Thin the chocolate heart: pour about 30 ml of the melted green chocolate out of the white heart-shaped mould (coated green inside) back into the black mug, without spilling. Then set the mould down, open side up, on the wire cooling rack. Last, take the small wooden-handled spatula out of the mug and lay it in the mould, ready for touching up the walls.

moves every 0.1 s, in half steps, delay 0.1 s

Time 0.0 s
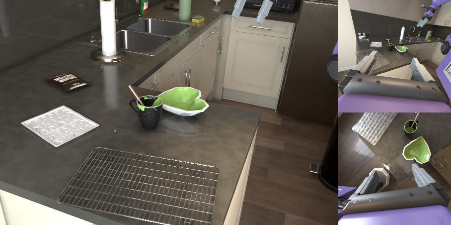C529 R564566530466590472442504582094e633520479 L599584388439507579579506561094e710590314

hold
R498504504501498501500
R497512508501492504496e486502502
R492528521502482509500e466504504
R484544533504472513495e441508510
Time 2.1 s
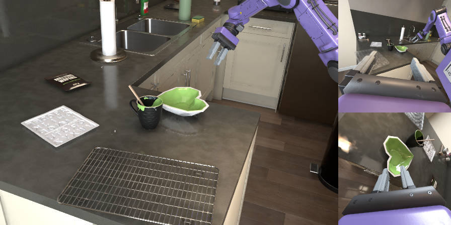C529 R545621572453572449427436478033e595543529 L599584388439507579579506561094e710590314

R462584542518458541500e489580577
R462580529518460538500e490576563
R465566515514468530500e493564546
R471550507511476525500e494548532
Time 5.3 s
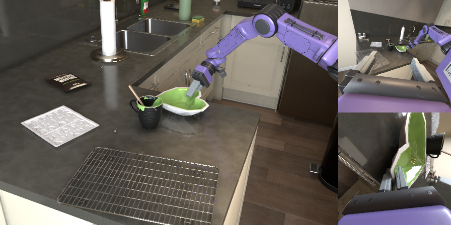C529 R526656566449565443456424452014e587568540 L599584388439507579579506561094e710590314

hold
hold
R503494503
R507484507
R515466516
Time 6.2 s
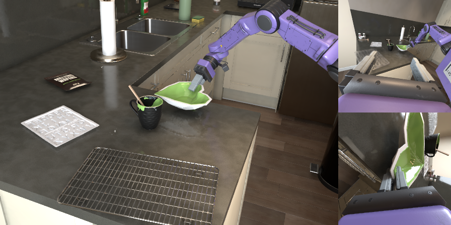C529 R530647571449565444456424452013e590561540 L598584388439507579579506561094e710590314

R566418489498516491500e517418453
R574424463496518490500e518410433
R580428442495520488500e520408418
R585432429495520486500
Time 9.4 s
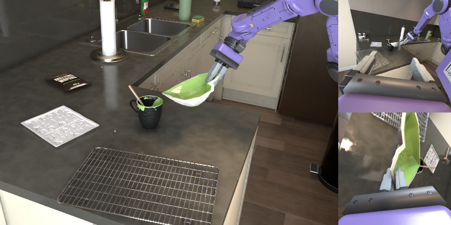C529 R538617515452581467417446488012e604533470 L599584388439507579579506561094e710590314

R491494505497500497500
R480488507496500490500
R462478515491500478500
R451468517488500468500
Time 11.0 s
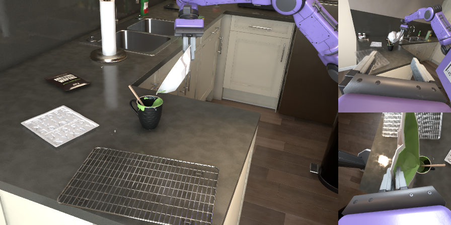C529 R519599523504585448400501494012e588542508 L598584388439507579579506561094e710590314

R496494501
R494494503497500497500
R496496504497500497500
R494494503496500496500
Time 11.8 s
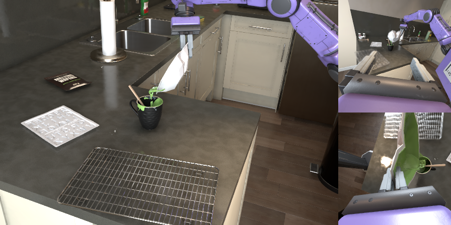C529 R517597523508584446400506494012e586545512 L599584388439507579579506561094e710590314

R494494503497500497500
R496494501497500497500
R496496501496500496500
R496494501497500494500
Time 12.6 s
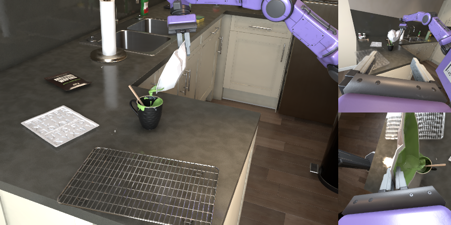C529 R515596524513582445401511493012e584550517 L599584388439507579579506561094e710590314

hold
hold
hold
hold
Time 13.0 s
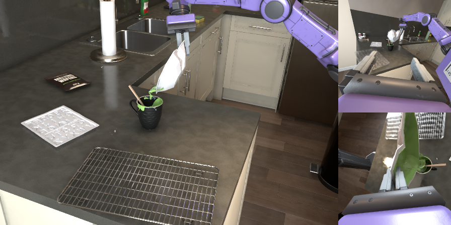C529 R515596524513582444401512493012e584550518 L599584388439507579579506561094e710590314

hold
hold
hold
hold
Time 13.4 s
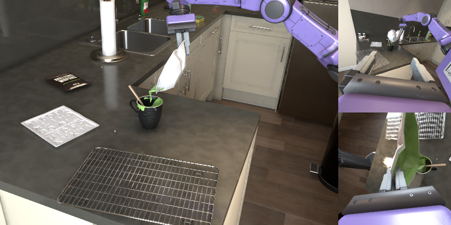C529 R515596524513582444401512494012e584550518 L599584388439507579579506561094e710590314

hold
R500498500
hold
hold
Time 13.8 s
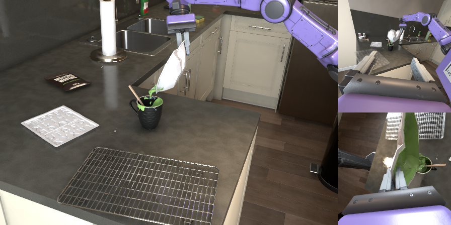C529 R515596524513582444401512493012e584550518 L599584388439507579579506561094e710590314

hold
hold
hold
hold
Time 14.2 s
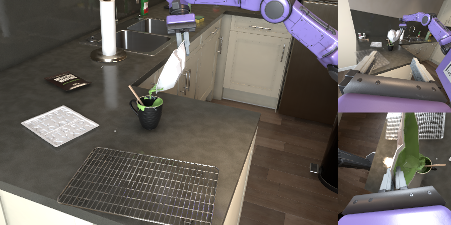C529 R515596524513582444401512493012e583550518 L599584388439507579579506561094e710590314

hold
hold
hold
hold
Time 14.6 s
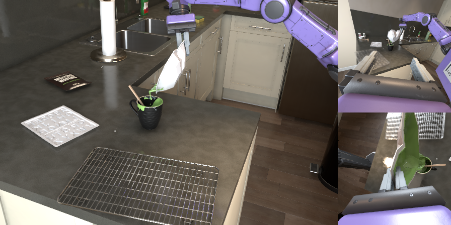C529 R515596524513582444401512494012e583550518 L599584388439507579579506561094e710590314

hold
hold
hold
hold
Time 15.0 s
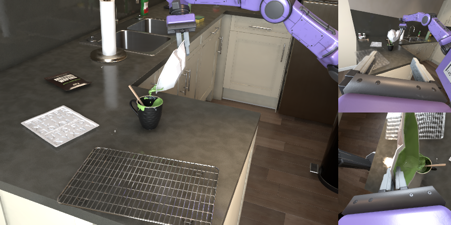C529 R515596524513582444401512494012e583550518 L599584388439507579579506561094e710590314

hold
hold
hold
hold
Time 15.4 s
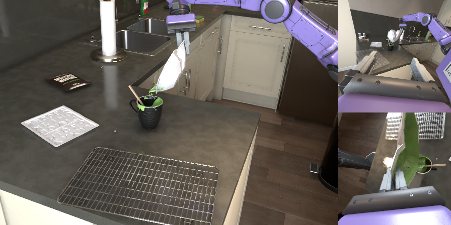C529 R515596524513582444401512494012e583550518 L599584388439507579579506561094e710590314

hold
hold
hold
hold
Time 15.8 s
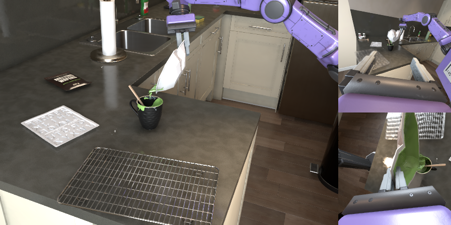C529 R515596524513582444401512494012e583550518 L599584388439507579579506561094e710590314

hold
hold
hold
hold
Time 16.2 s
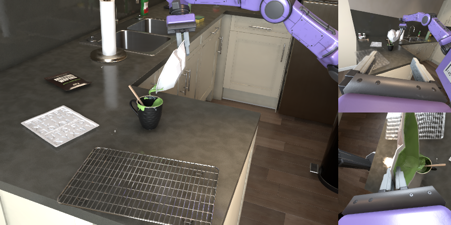C529 R515596524513582444401512494012e583550518 L599584388439507579579506561094e710590314

hold
hold
hold
hold
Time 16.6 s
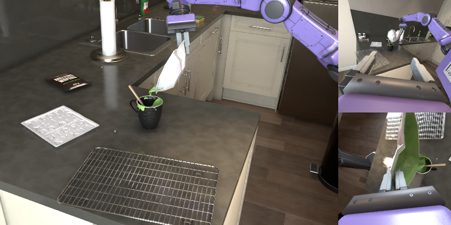C529 R515596524513582444401512494012e583550518 L599584388439507579579506561094e710590314

hold
hold
R501500499
R507506493500500506500
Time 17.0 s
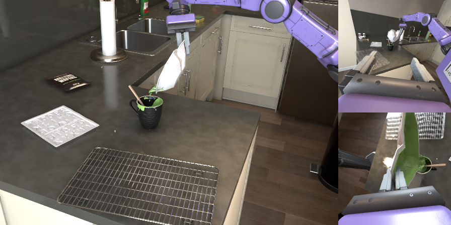C529 R515596524513582444401512494012e584550518 L599584388439507579579506561094e710590314

R516512491504500513500
R530522486507500526500
R540530485512500535500e543426395
R546538485516500542500
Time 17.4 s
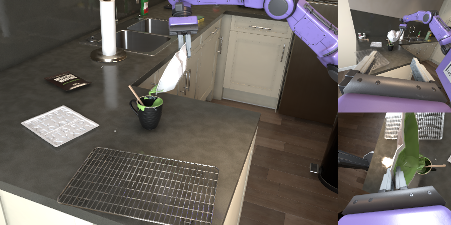C529 R518598522507584446400504494012e588542508 L598584388439507579579506561094e710590314

R546542488517500543500
R542546489516500545500
R540548491516500545500
R537548491516500545500
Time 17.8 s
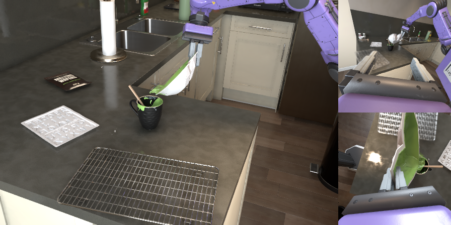C529 R524605520485587454402480494012e595534490 L599584387439507579579506561094e710589314

R536548489516500542500e535490423
R533548489516500542500e531496432
R529548490516500542500e526500442
R523550493516498542500
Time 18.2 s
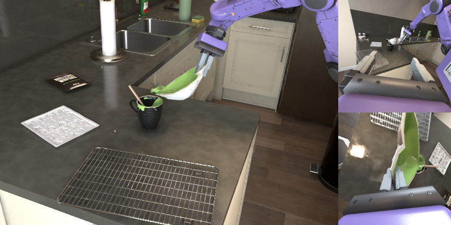C529 R530613518463585462410457491012e600533479 L599584388439507579579506561094e710590314

R519550494516498542500
R513552496517498543500
R510550499516500542500
R506544500514500536500
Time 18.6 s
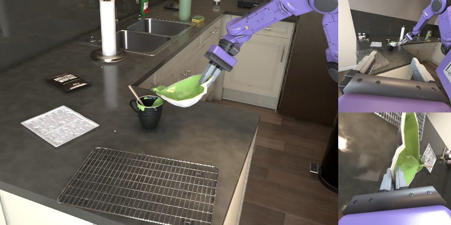C529 R533621517444577470423438486012e602533475 L599584388439507579579506561094e710590314

R503534500510500529500
R501520501508500517500
hold
hold
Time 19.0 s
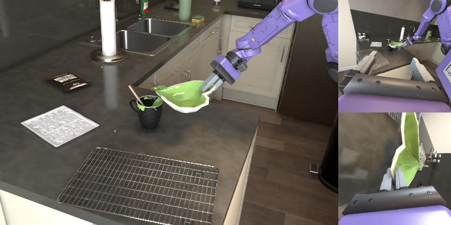C529 R533627517433569474433428482012e601533476 L599584388439507579579506561094e710590314

hold
hold
R500500500499500501500
hold
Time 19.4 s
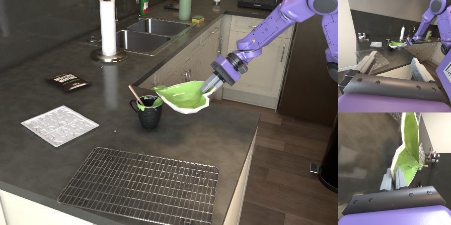C529 R533627517432569475433428481012e601533475 L599584388439507579579506561094e710590314

hold
hold
hold
hold
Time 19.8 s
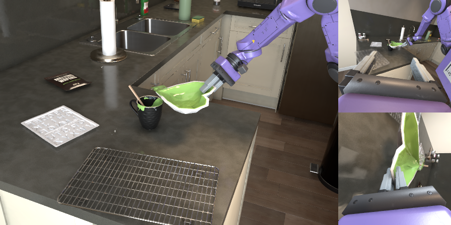C529 R533627517432569474433428482012e601533476 L599584388439507579579506561094e710590314

hold
hold
hold
hold
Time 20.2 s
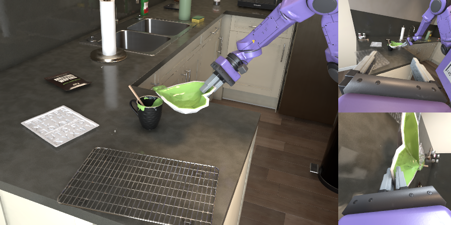C529 R533627517432569474433428482012e601533476 L599584388439507579579506561094e710590314

hold
R510498496e502502490
R516498491e508500488
R521500478500496503500e514498482
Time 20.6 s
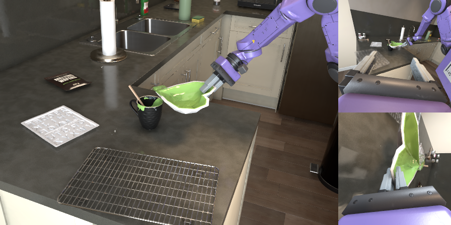C529 R534627517432569474433428482012e601534475 L599584388439507579579506561094e710590314

R516500461500492503500
R500504441500486503500
R480506421500482503500e515496484
R456508406500480503500e509498489
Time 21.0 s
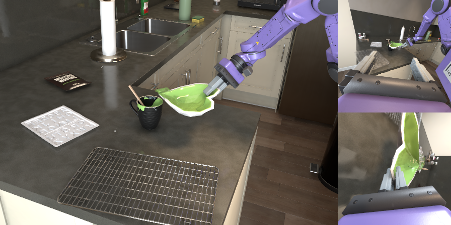C529 R536627510433568471435427478012e603533471 L599584388439507579579506561094e710590314

R441510395498478504500e504496502
R432512392500478506500e495500507
R431512393500478506500
R431516393500478506500e477512504
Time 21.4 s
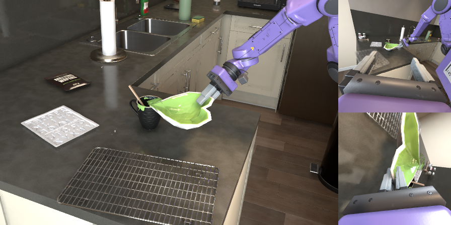C529 R526629494435567464439426471012e603534471 L599584388439507579579506561094e710590314

R431522396498478504500e468518507
R431530396498478504500e460528504
R430534399498478504500
R432538400500478503500
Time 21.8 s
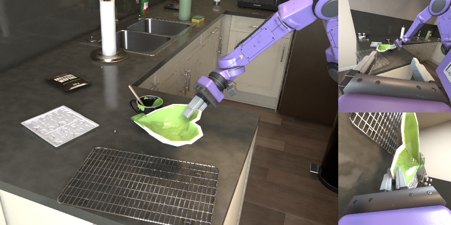C529 R514633477439566456445425464012e598538471 L599584388439507579579506561094e710590314

R432540400501478504500
R436542404501480504500
R442544412500484506500e459560478
R456546430498488504500
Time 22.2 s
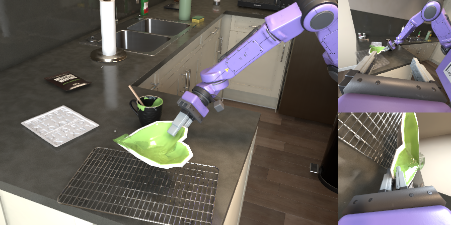C529 R503640461444566450451425457012e590546469 L599584388439507579579506561094e710590314

R467548449499492501500
R480544469
R491538487499498501500
R497526497
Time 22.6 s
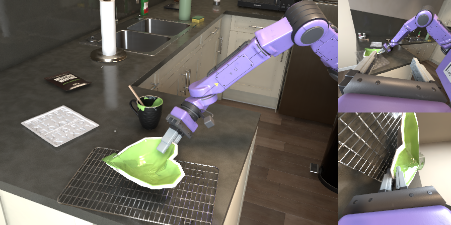C529 R498648452446565447453424455012e586554467 L598584388439507579579506561094e710590314

R499516501
R500508500
R500506500500500500521
hold
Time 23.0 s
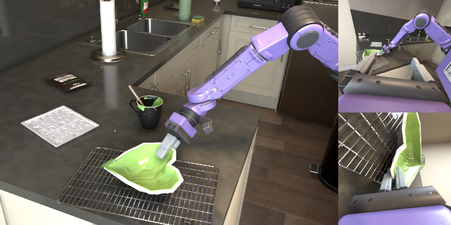C529 R498651452445564447454424455012e585555467 L599584388439507579579506561094e710590314

hold
hold
hold
hold
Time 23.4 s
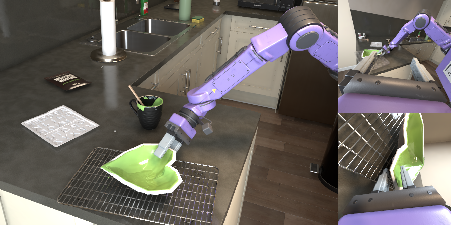C529 R498651452445565447454424455033e585555467 L599584388439507579579506561094e710590314

hold
hold
hold
hold
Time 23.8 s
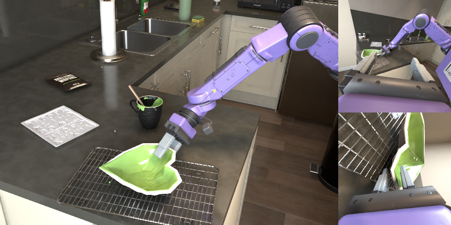C529 R498651452445565447454424455033e585555467 L599584388439507579579506561094e710590314

hold
hold
hold
hold
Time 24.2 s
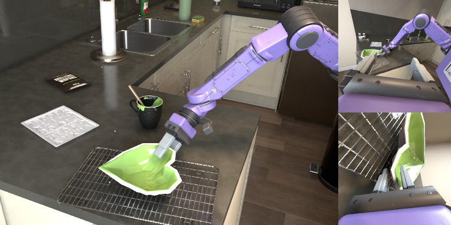C529 R498651452445565447454424455033e585555468 L599584388439507579579506561094e710590314

hold
hold
hold
hold
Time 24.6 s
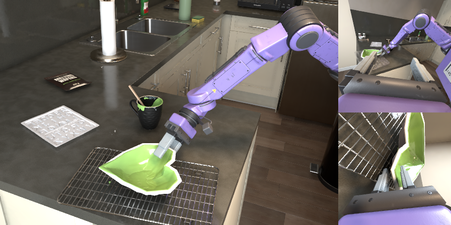C529 R498651452445565447454424455033e585555468 L599584388439507579579506561094e710590314

R505492506
R512484513
R525464528
R535446542503500500500e532452503
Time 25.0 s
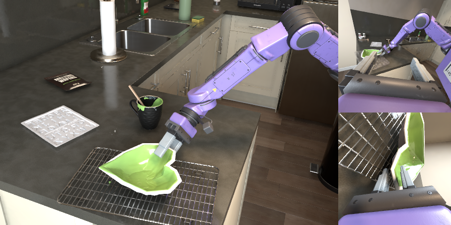C529 R499649453445565447454424455033e586553468 L599584388439507579579506561094e710590314

R535428563510498502500e542444502
R524420581521496505503
R502420601535494509500
R478424614548490511503
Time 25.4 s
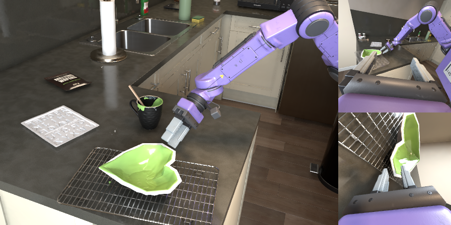C529 R504638463445567450456426449036e593544468 L599584388439507579579506561094e710590314

R458428624557488513500
R446432629563486510503
R442432633567486509500
R440432634568486506500e481526490
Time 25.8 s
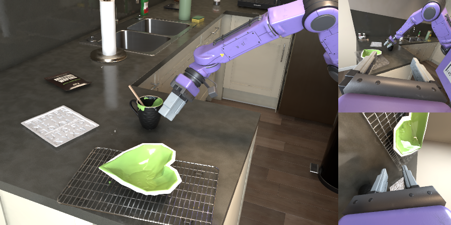C529 R498627483443576469464443426042e594544467 L599584388439507579579506561094e710590314

R439434633569484505500e470534497
R439440630566482502503e461542505
R437456621564484499500
R438472607557486497500
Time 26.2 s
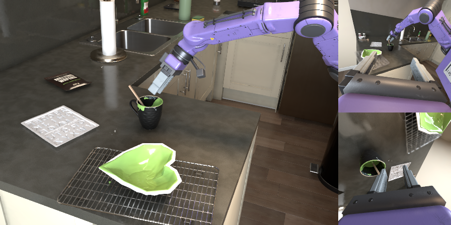C529 R489616504444582493473474407045e588549468 L599584388439507579579506561094e710590314

R446490581545488497500
R459500556533492498500
R474504531
R488502514508498500500
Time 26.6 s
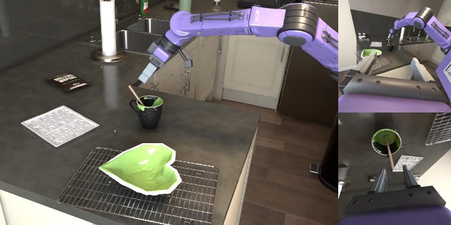C529 R480614517446583510479498402045e582556472 L598584388439507579579506561094e710590314

R497500505
hold
hold
hold
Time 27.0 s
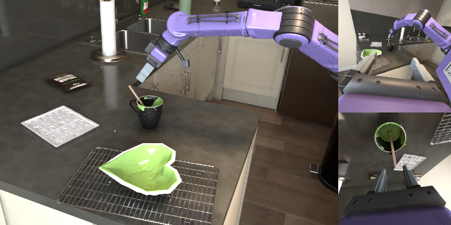C529 R480614519445583511480500402045e582556472 L599584388439507579579506561094e710590314

R493512501
R484524503500502500500
R471546507
R461560511500504500500e468550521
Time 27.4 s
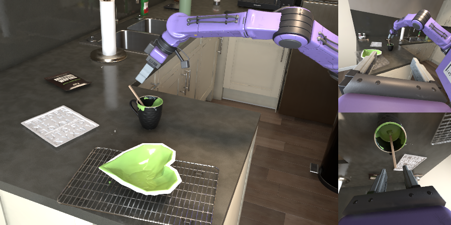C529 R478617519445583511479500402045e580558473 L599584388439507579579506561094e710590314

R458566513e465558524
R461560511500502500483
R471542507
R481526503
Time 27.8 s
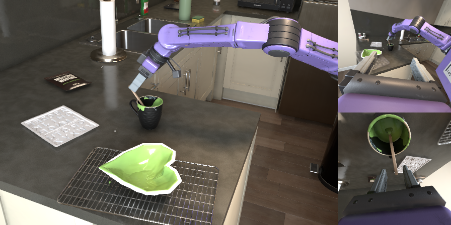C529 R472627521446583512478500402028e575567477 L598584388439507579579506561094e710590314

R493512501
hold
R500502500
R500500500500500500472
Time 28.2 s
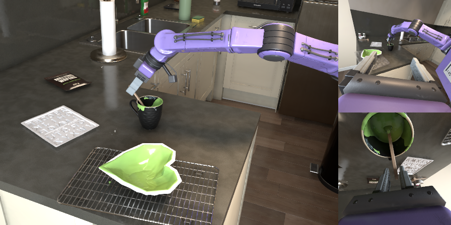C529 R470629521446583512478500402028e574568478 L599584388439507579579506561094e710590314

hold
hold
hold
R500500500
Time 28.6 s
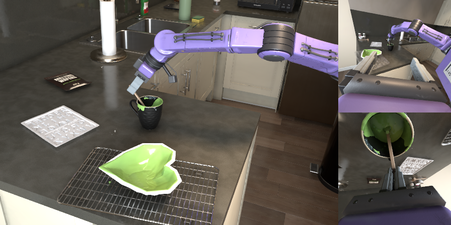C529 R470629521446583512478500402008e574568478 L599584388439507579579506561094e710590314

hold
hold
hold
hold
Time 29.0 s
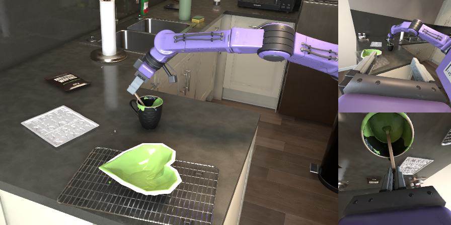C529 R470629521446583512478500402008e574568478 L599584388439507579579506561094e710590314

R499492501
R497482500
R494464503
R493450504500502500500
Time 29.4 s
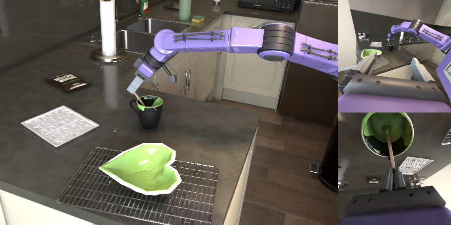C529 R470628521446583512478500402008e574568479 L599584388439507579579506561094e710590314

R493442507500506500500
R492444510500510500500
R495458512500516500500
R498470515500522500500
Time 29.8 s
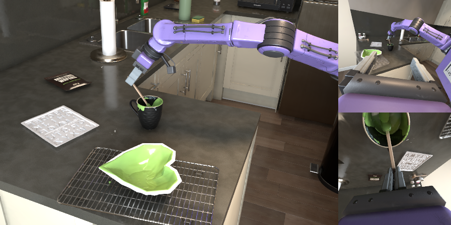C529 R469619522446583514475500403008e575566481 L599584388439507579579506561094e710590314

R502482517501526501500
R505488517500528500500
R508490517500528500500
R508490517500530500500
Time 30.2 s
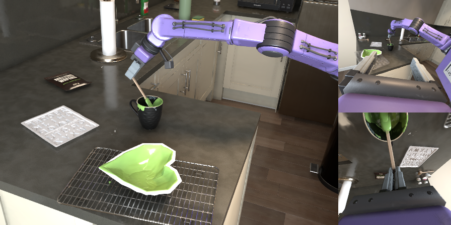C529 R469616525449583522461500408008e574566480 L599584388439507579579506561094e710590314

R508488517500530500500
R508488517500530500500
R509490516500528500500
R510490518500528500500
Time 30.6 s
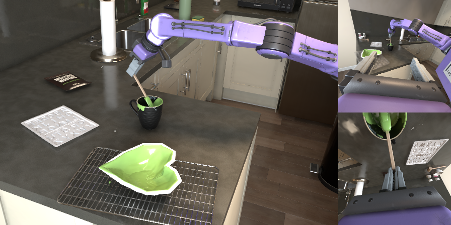C529 R470614528453583530446500416008e574568480 L599584388439507579579506561094e710590314

R512490516500528500500
R512488516500528500500
R512490516500528500500e494516503
R513490518500528500500e493518504
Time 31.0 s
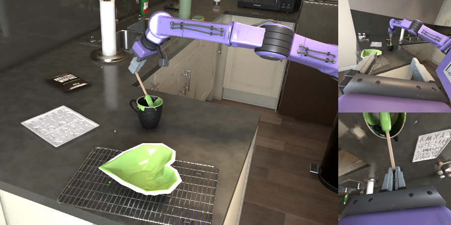C529 R472612530458583537434500425008e573569481 L599584388439507579579506561094e710590314

R513490515503530500500e494514505
R513490515501530499500e498510510
R515490514500528500500e497504511
R516490512500528500500
